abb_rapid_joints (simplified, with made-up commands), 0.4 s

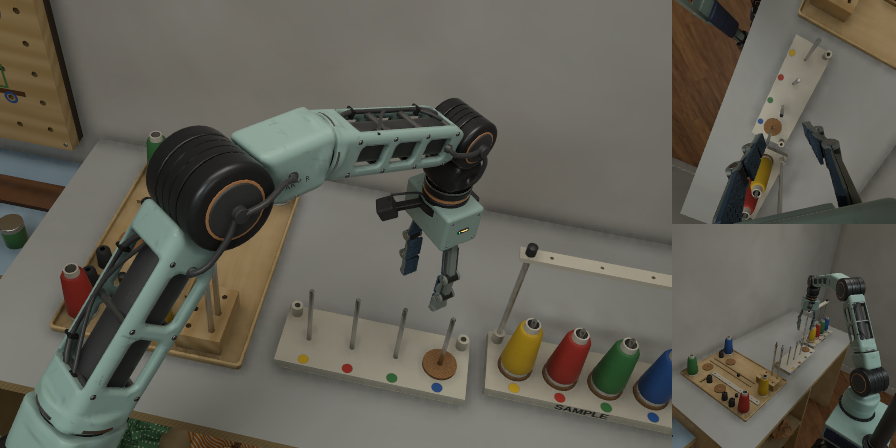R joints 30 37 -12 73 7 71 7, 490 -352 216, -1 0 -100, 75 66 0, 66. Torso joints 387. Base. Camera -209 -309 1028, 69 10 -72, 20 -98 6
MoveAbsJ [30.3,36.6,-11.5,73.5,7.1,71.0,6.9], v10, fine, tool0;
g_MoveTo 65.7;
Set_torso [386.5];
Set_base [0.0,0.0,0.0];

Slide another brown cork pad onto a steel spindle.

MoveAbsJ [20.8,30.4,-11.2,80.1,6.0,70.5,18.1], v300, fine, tool0;
Set_base [-0.2,0.0,0.0];
